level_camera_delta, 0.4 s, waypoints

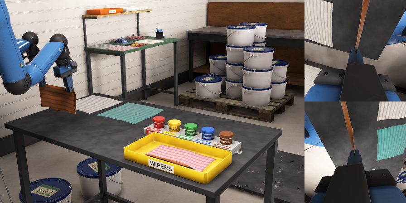R -392 451 1685, 10 99 13, 59 -17 79, 2. L -552 452 1802, 11 98 14, -59 17 -79, 2. Base. Camera 1485, -1 30 96, 100 3 0

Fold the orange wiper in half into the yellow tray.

R501500499499500500498 L501500499499500501498 B501420500
